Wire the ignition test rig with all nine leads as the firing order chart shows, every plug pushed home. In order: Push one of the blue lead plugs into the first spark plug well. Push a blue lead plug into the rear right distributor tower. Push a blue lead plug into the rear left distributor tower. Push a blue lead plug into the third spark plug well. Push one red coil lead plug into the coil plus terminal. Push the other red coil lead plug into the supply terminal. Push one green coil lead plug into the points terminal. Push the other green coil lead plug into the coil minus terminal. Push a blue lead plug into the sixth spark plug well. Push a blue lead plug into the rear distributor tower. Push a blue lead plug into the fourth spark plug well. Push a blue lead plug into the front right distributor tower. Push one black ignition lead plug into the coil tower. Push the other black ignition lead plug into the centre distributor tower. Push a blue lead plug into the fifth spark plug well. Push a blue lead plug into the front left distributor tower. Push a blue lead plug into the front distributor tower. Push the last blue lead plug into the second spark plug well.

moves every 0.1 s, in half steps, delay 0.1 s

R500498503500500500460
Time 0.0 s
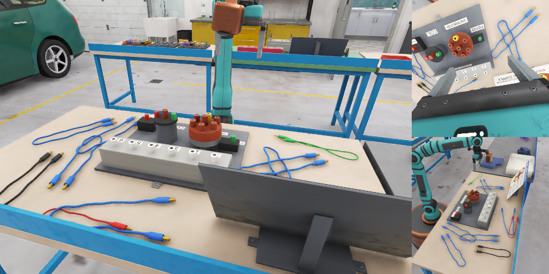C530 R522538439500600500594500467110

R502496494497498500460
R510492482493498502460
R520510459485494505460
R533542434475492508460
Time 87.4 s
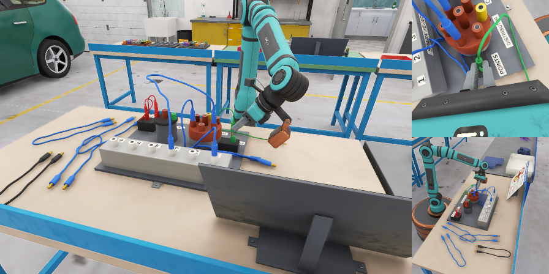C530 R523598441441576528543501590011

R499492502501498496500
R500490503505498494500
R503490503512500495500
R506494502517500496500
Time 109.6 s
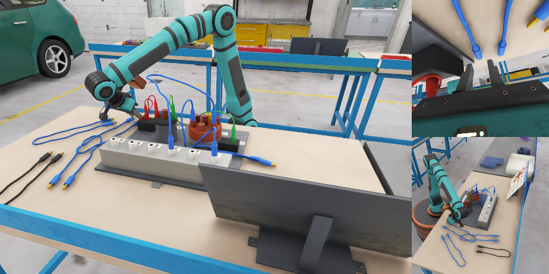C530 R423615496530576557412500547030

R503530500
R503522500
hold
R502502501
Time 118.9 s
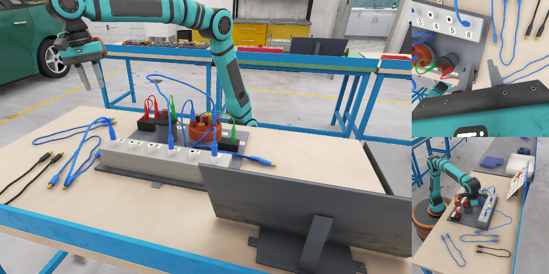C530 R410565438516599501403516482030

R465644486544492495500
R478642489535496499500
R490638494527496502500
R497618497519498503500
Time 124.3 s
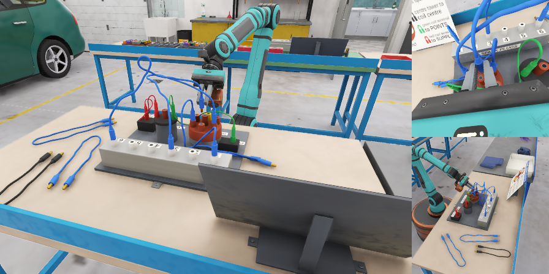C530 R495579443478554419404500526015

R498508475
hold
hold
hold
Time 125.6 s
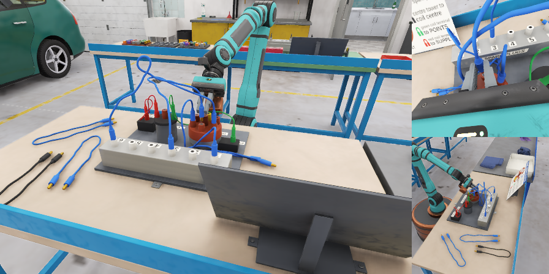C530 R495582437478552418403500526015

R499516504
R499518502499500502500
R502520501
R502514501
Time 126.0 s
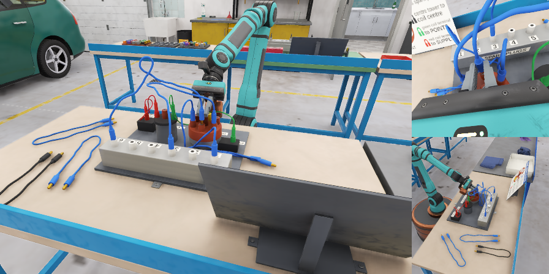C530 R494585437478549416403500525015

hold
hold
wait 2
R501518498504500498500
R501530498
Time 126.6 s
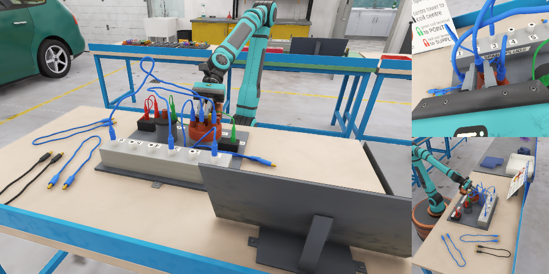C530 R494586437477548415403499526015

R501542498507500498500
R501544498508498497500
R503544497
hold
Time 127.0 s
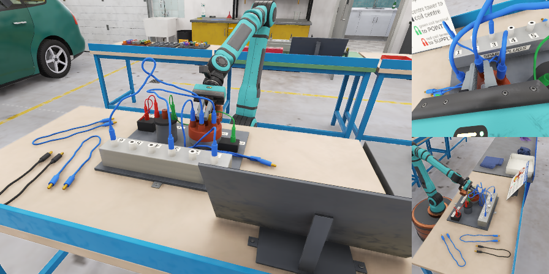C530 R494588437477548415403499526015

R501526498508498497500
R501508498504498498500
R501502498
R503498500501498498500
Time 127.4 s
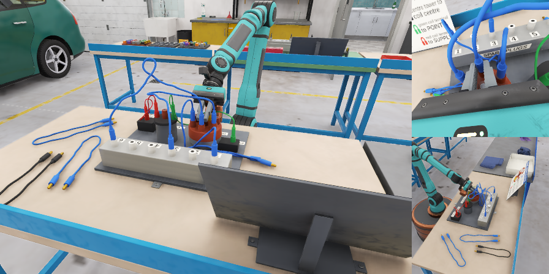C530 R494589437477548416403499526015

R503496500
hold
hold
R503496500500500500510
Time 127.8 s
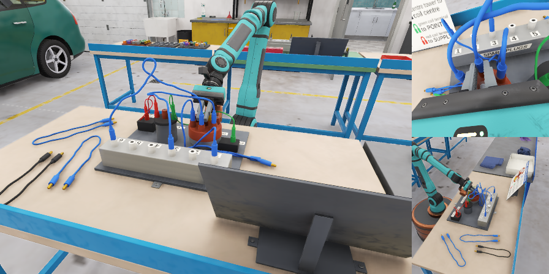C530 R494589437478549416403500525015

R503496500500500500508
hold
hold
R504492514
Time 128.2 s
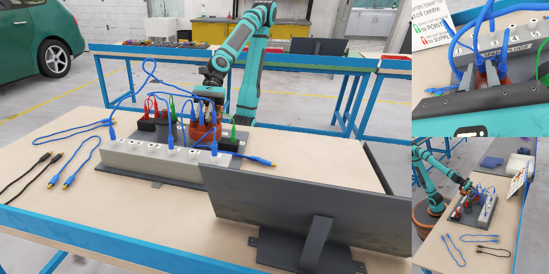C530 R495589437478549416403500525023

R508480531
R516460561
R524440592501500498500
R530418610508500497500
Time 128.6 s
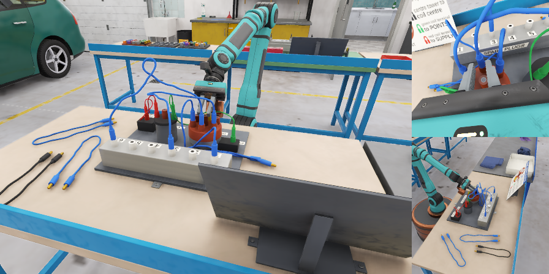C530 R497583445478549416403500525023

R530400618517500496500
R514392597531494495507
R488396569546484492500
R455416537555470492500
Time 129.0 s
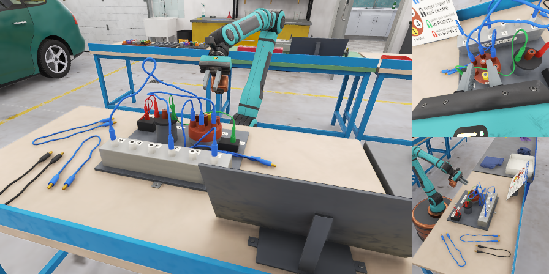C530 R501565464483562424402499522030

R427442524553454493500
R408468521548442496500
R398482523541434501500
R391492525537432506500
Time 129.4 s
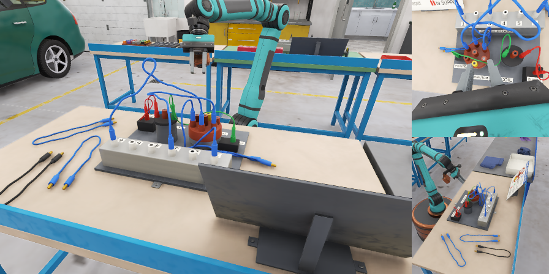C530 R489558468502581442400499495030

R390496527535430509500
R387498527533428510500
R388500525532428515500
R388500525530428518500
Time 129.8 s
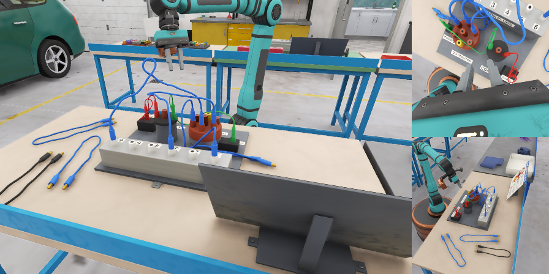C530 R470557472518592465411500454030

R390500524526428522500
R391500522523428525500
R392500515521428528500
R397500506519428530500
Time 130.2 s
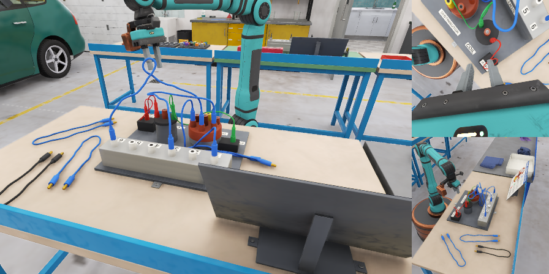C530 R448557477513599490444499417030

R402500492515428531500
R407502476511428533500
R415504461507428535500
R421504445504428535500
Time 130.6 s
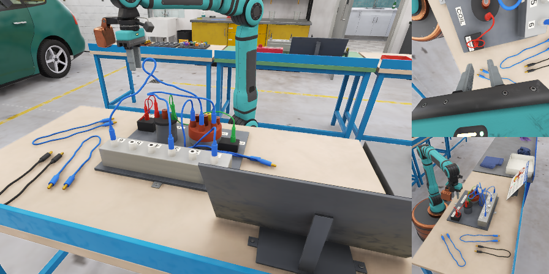C530 R431557475496600500484500401030

R429506429501428535500
R437508411496428536500
R444508394491428535500
R451510382487428534500
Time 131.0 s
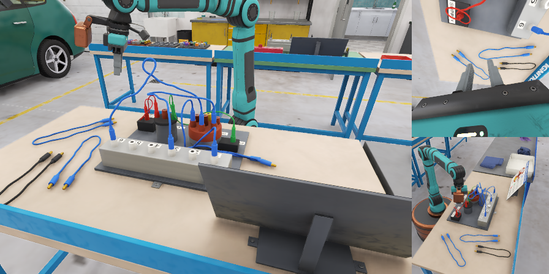C530 R419558461476597493527500404030

R454510373483428533500
R456512370480428530500
R458510368477428527500
R458510368475428526500
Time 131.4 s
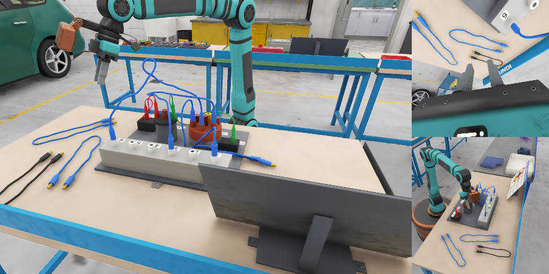C530 R410560439467590471565500424030

R458510371471428525500
R458514371469428521500
R459526373466428515500
R459548375465430513500
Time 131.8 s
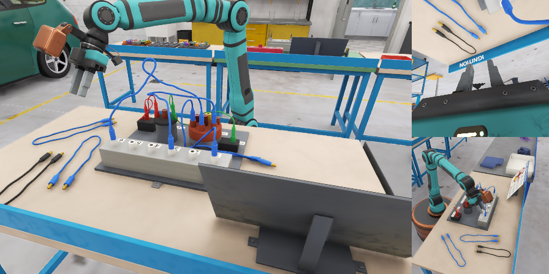C530 R403563417475579444591500459030

R461580382467434508500
R469612402471444506500
R477638425477458502500
R487652454486474501500
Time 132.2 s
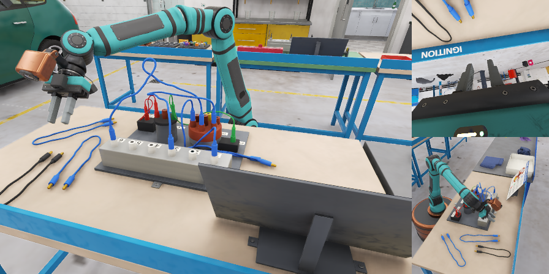C530 R396580399495567426600500494030

R494654479492486501500
R499638492
R501608498
R503572500
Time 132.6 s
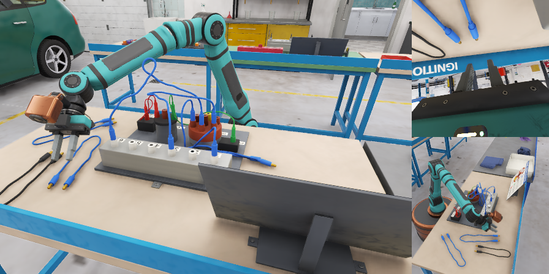C530 R395603396500564423600500500030

R502536501
hold
hold
hold
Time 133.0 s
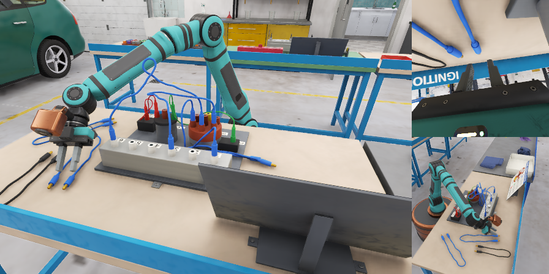C530 R395611396500564423600500500030

R502516501
R502536501
R502552501501500498500
R502550501
R502532501
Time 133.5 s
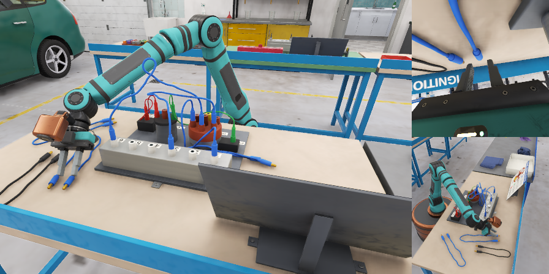C530 R395616396500564423600500500030

hold
hold
R503496503502500501470
hold
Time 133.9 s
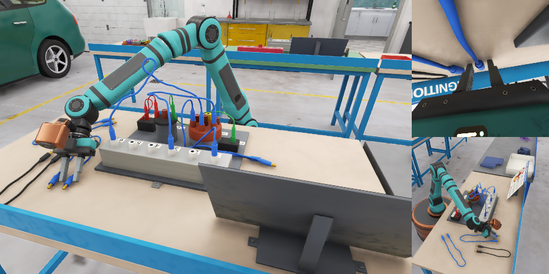C530 R395620396500565424600500500030

hold
hold
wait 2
R503474500
R503448500
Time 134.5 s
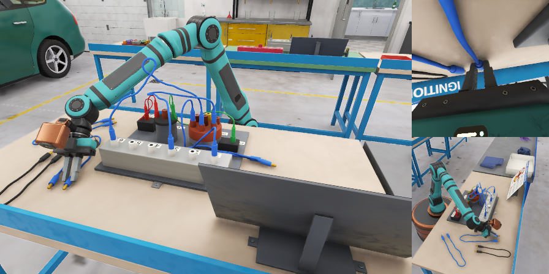C530 R395620396500565424600500500015

R503406500
R502378501
R503352500
R508342497503498500500
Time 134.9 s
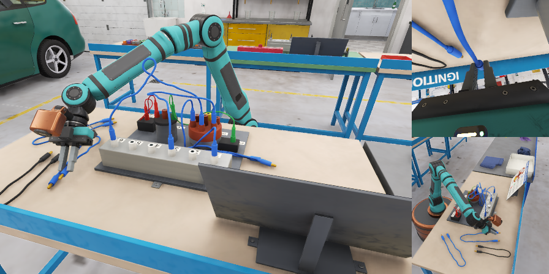C530 R395604396500565424600500500015

R519340487511496502500
R529348475523492501500
R546372455540484503500
R564402441554478504500
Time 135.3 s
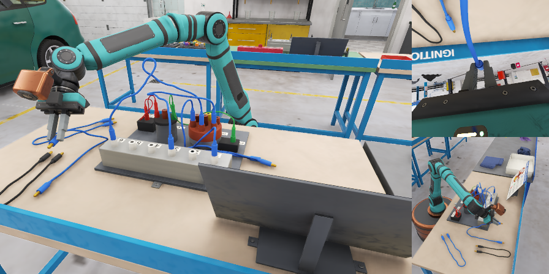C530 R398577393502572430600500503015

R576446433564474508500
R583476437569474509500
R589496452569474512500
R592506473569472515500
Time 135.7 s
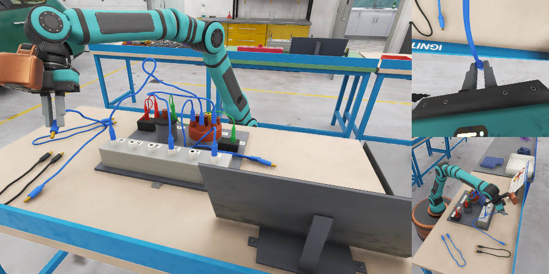C530 R411568382506593463598501518015

R598510503568472519500
R604512529568472522500
R611514558569472525500
R614516582567472526500
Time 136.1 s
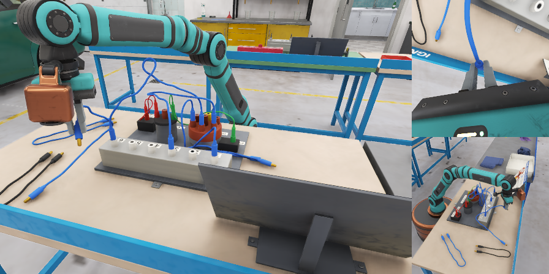C530 R428570382497600504594501534015

R615520602565472529500
R613526611562474529500
R604540606556476530500
R589552590547478525500
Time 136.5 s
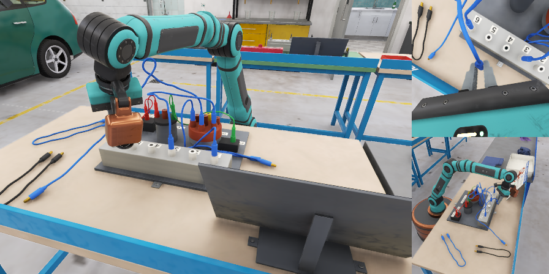C530 R445573397479591536588501548015

R561560561533484517500
R535556536518492510500
R513540516
hold
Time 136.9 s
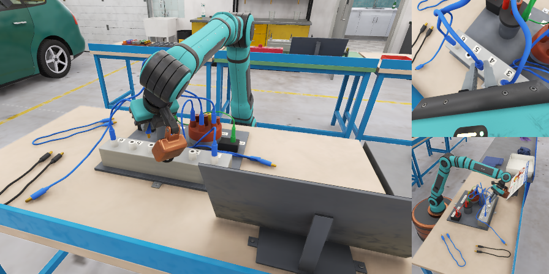C530 R457583409463576553583500557015

hold
hold
hold
R502498501
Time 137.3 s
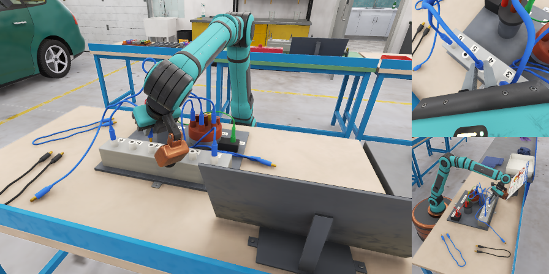C530 R458585409464576553583500556015

hold
hold
hold
hold
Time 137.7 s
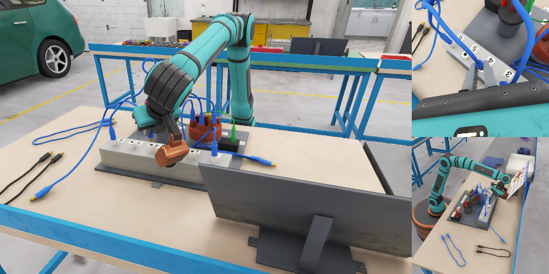C530 R458585409464576553583500556015

hold
R502498501503498503500
R502500501505498504500
R502506501
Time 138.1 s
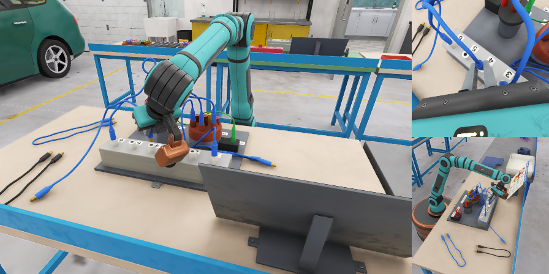C530 R458585409462575554582500557015

R502512501
R502518501
R502518501
R502512501
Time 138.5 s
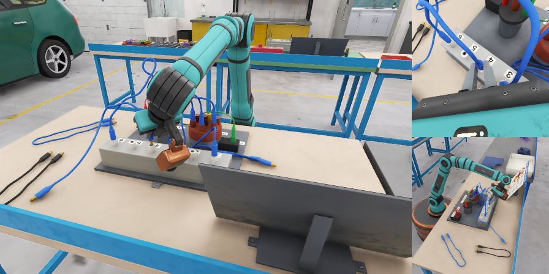C530 R458587409462575554582500557015

hold
R502502501
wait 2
R502514501
R500526503497500497500
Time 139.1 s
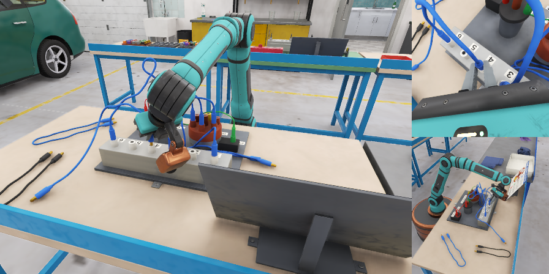C530 R458588409462574555582500557015

R500538503495500496500
R500542503494500495500
R502534501
R502532501
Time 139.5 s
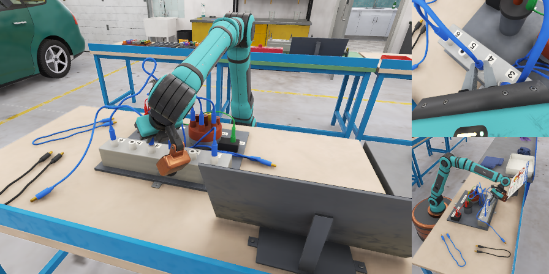C530 R458591409461575553582502557015

R502518501500502494500
R502500501501502498500
R502492501
R502488501500500500500
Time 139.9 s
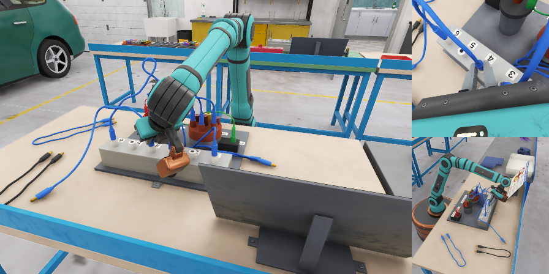C530 R457592409462575555582500557015

hold
hold
hold
R503488500500500500510
R503488500502500501508
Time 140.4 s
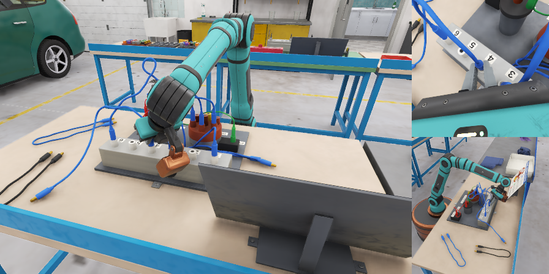C530 R457592409462575554582500557015

R503494500
hold
R505490497
R513474485
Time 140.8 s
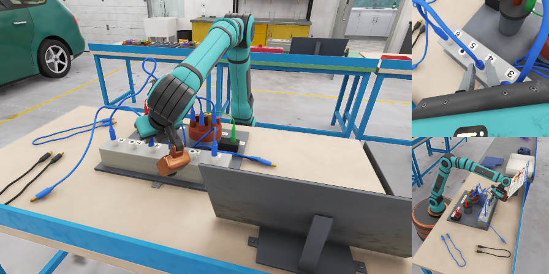C530 R458591409462575555582500557023

R526446467498500499500
R539418449497500497500
R544390440490500494500
R544370443481500489500
